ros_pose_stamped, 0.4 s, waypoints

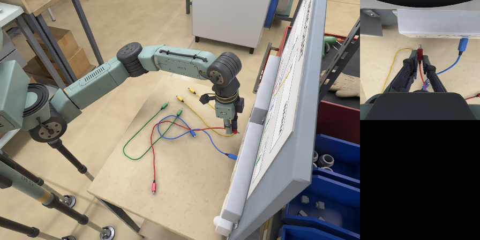R 818 -168 77, 15 -12 -98, -61 -80 1, 11. Base. Camera 569 -545 716, 12 58 -81, 96 -26 -4
pose: {position: {x: 0.8183, y: -0.1683, z: 0.0766}, orientation: {x: 0.943, y: -0.318, z: 0.093, w: 0.034}}
gripper: {position: 0.0111}
base: {forward: 0.0000, left: 0.0000, turn_left: 0.000}

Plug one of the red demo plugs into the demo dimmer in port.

pose: {position: {x: 0.8330, y: -0.1827, z: 0.0766}, orientation: {x: 0.942, y: -0.322, z: 0.092, w: 0.035}}
gripper: {position: 0.0003}
base: {forward: 0.0003, left: -0.0002, turn_left: 0.000}
